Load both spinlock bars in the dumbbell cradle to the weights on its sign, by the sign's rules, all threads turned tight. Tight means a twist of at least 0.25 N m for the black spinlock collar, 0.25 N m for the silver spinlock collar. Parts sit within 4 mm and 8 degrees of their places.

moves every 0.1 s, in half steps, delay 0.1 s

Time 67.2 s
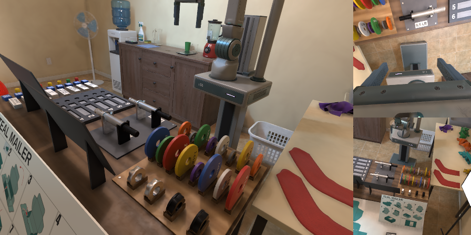C528 R512511471499600499430500571110e574441533

hold
B502500504
B507500514
B514500529
B521501543
B528501555
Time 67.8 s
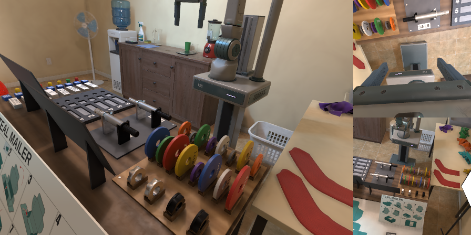C528 R513511464499600499426500567110e572441531

R502500498 B532502563
B535502569
B537503574
B538503574
B537503573
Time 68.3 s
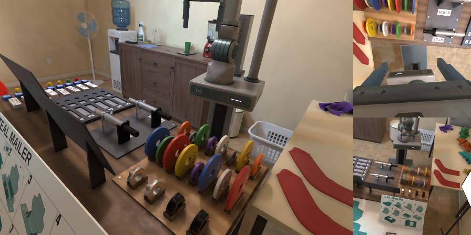C528 R524511434500600499411500546110e565441515

B535502567
B531502560
B526502550
B520501539
B513501525
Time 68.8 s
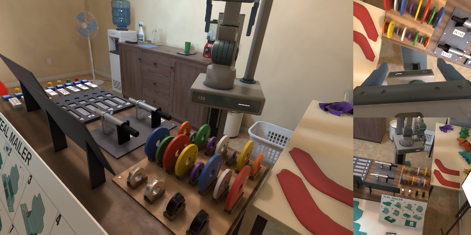C528 R541511410500600499403500524110e562441497

R498500502 B506501512
R497500503
hold
hold
hold
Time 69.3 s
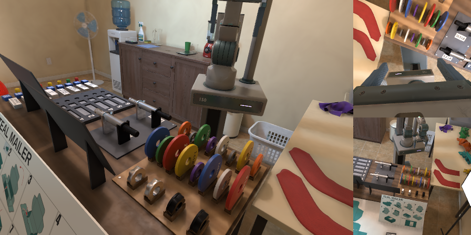C528 R543511407500600499402500521110e562441493

B500500500
R498502498
R491512490500504500500
R480528476500508498500
R468546460499512496500
R456562451499516496500
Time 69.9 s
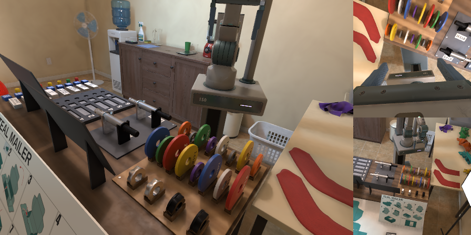C528 R541514405500600499403501524110e560441490

R449578446499518496500
R440594446500522498500
R435606447500524498500
R432614452500524500500
R431618460500524502500e461536412
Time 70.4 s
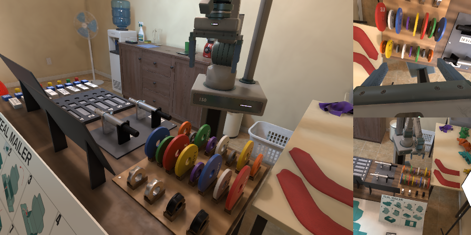C528 R527537391504600499409504542110e550445469

R436614472500524502500
R444604480501522504500
R448592489501518504500
R460574495501514504500
R475550500499510504500
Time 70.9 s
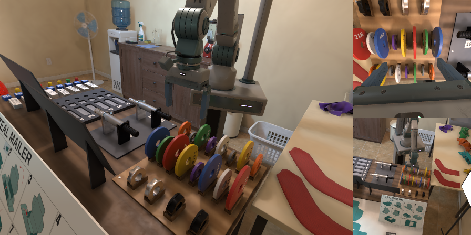C528 R510566383502600500420501560110e540456448

R488524501498504502500
R496508501
hold
hold
hold
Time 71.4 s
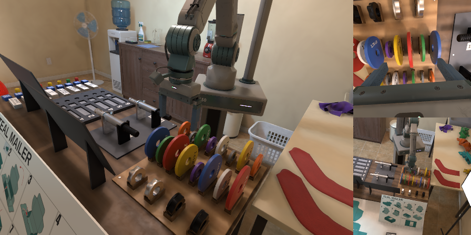C528 R507573383500600500422500563110e538459444

R503518503500500500460
R505538505500500500460
R506548507502500500460
R506546507502500500460
R503546503500500500474
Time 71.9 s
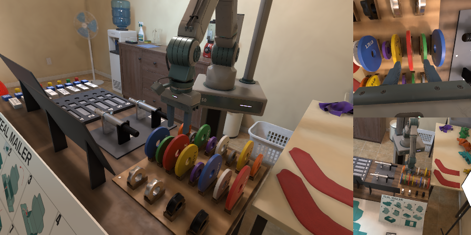C528 R508581384500600501422500563035e537461441

R500544500
R500536500
R500524500
R500512502
hold
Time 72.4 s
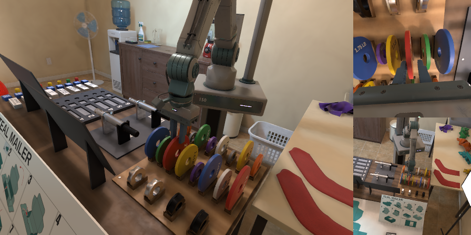C528 R508591384500600500422500563024e534466436

hold
R500498500500500500476
hold
hold
hold
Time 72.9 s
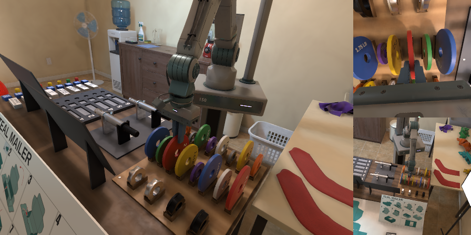C528 R508591384501600500422501563010e534466436

R495496503
R495472503
R495440505
R489406507
R480388513
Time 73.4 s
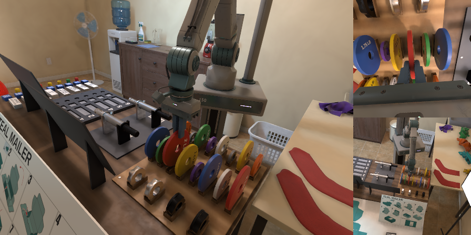C528 R508583385501600500422501563010e535463439

R471388515
R454392523
R432414534
R418442543
R414480546
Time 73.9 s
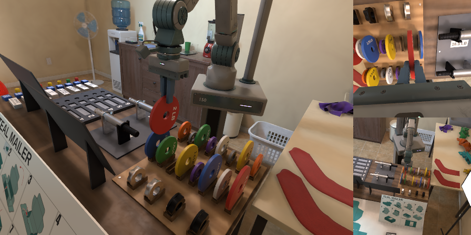C528 R495558391500600501422500563010e537454452

R418512543
R432552536
R450580526
R471596517
R486598509
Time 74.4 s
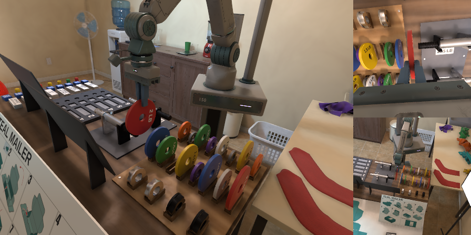C528 R477571400500600500422500563010e527458452

R495582505
R500558500
R502528500
hold
hold
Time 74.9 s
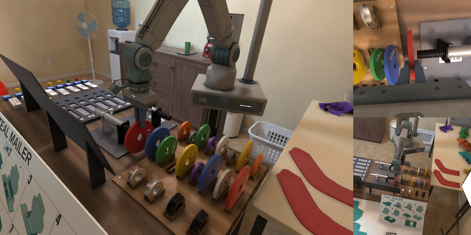C528 R475589401500600501422500563010e519467444

hold
hold
hold
R497494503
R491494506
R484494512
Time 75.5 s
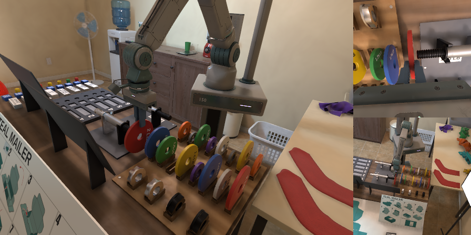C528 R475588401500600501422500563010e519467444

R480494519
R473494525
R462494533
R457494536
R455494537
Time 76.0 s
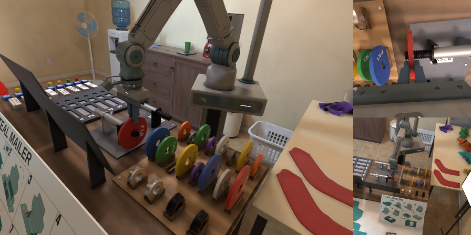C528 R467588408500600501422500563010e516467447

R464494531498500500500
R476496522
R488496511
hold
hold
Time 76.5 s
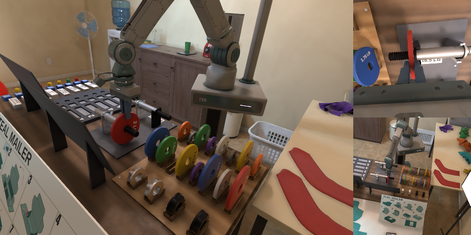C528 R460588414500600500422500563010e511468450

R500500500500500500510
R500500500500500500506
R502500500
hold
R502496500
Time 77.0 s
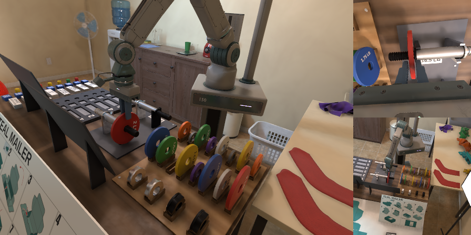C528 R460588413500600500422500563016e511468450

R500476500
R504456499500500500508
R518452488
R535458474
R558468456
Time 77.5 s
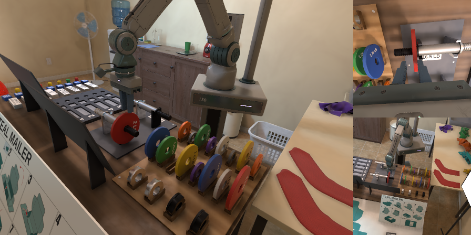C528 R463580412500600500422500563024e515464452

R575478444
R584488438
R584494436
R584498438
R584500438500500500500
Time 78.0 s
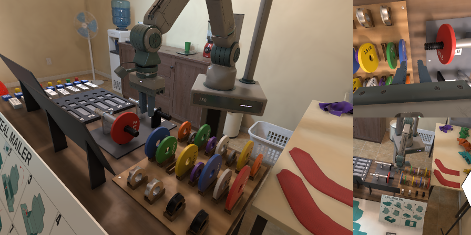C528 R484575396500600500422500563024e527460448

R584500436
R584500436
R584502436500500500500
R584502436
R584502436
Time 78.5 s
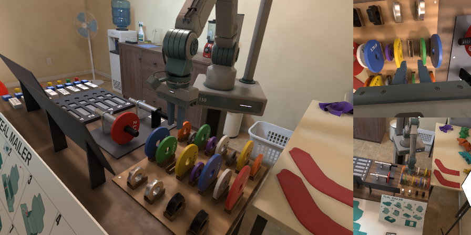C528 R507575379500600500423500563024e537461441

R584500438500500500500
R582502438
R582504436
R584504436
R584508436
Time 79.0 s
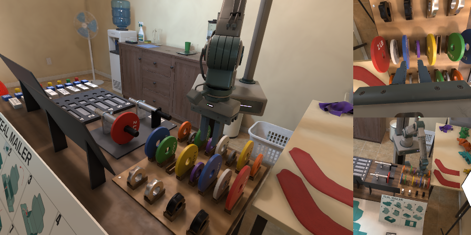C528 R531576362500600501423500563024e547465432

R580516439
R573522444
R553530461
R528532479
R508522492
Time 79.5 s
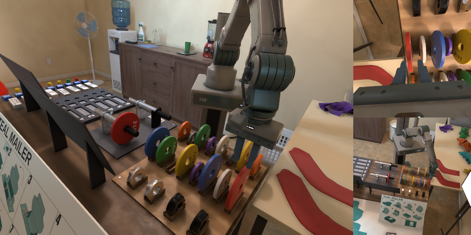C528 R550582349500600501423500563024e556474422

hold
hold
R500498500
R500502500
R500520500
R502538502
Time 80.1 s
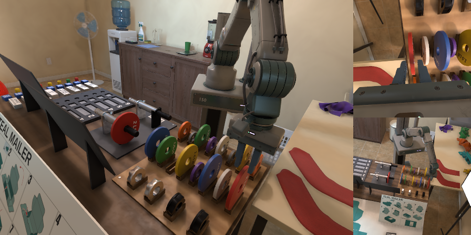C528 R550585348500600500423500563024e557476420

R502538500
R500526500
R500512500
hold
R500500500
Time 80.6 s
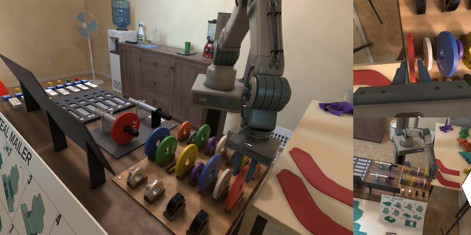C528 R550592348500600500423500563024e557480418

R500500500500500500476
hold
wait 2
R500496500
R500472500
R498440500
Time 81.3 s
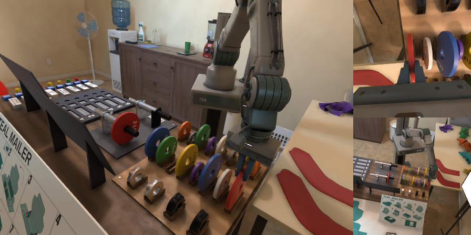C528 R550592348500600500423500563010e557480418

R495406503
R488386509
R477384517
R467390526
R451406538
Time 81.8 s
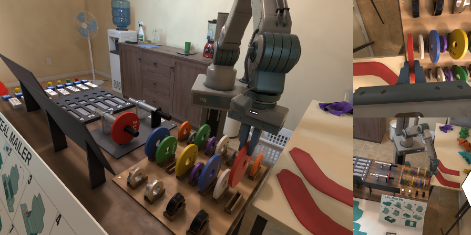C528 R548569350500600501422500563010e556469427

R437420547
R425440558
R420458563
R417476566
R415488567
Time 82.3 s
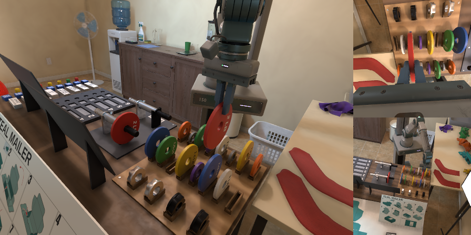C528 R530551363500600500422500563010e550458441

R413496567
R413498567
R413498567
R415496569
R415496569
